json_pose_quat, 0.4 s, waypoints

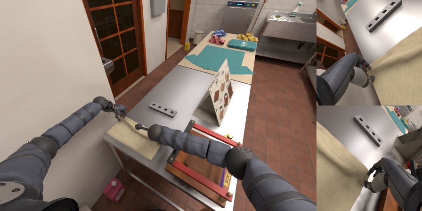R 508 91 21, -9 -4 -99, 98 -17 -8, 10, tips 15 29 124, 15 65 125, 7 43 74, -10 40 64, -22 39 59. L 604 389 20, -8 3 -100, -94 34 9, 10, tips 15 -29 124, 16 -64 125, 6 -43 74, -10 -40 64, -21 -39 59. Base. Head 14 45. Camera 129 20 689, 69 17 -71, 24 -97 0
{"right": {"position": [0.508, 0.091, 0.021], "rotation": [0.015, -0.764, -0.643, 0.048], "gripper": 0.010, "thumb": [0.015, 0.029, 0.124], "index": [0.015, 0.065, 0.125], "middle": [0.007, 0.043, 0.074], "ring": [-0.010, 0.040, 0.064], "little": [-0.022, 0.039, 0.059]}, "left": {"position": [0.604, 0.389, 0.020], "rotation": [0.024, 0.573, -0.818, -0.035], "gripper": 0.010, "thumb": [0.015, -0.029, 0.124], "index": [0.016, -0.064, 0.125], "middle": [0.006, -0.043, 0.074], "ring": [-0.010, -0.040, 0.064], "little": [-0.021, -0.039, 0.059]}, "base": [0.000, 0.000, 0.000], "head": [0.244, 0.784]}

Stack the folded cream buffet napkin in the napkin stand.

{"right": {"position": [0.509, 0.092, 0.020], "index": [0.015, 0.064, 0.126], "middle": [0.007, 0.044, 0.074], "ring": [-0.010, 0.040, 0.066], "little": [-0.021, 0.039, 0.060]}, "left": {"position": [0.605, 0.388, 0.019], "index": [0.015, -0.065, 0.125], "middle": [0.006, -0.043, 0.075], "ring": [-0.010, -0.040, 0.066]}}
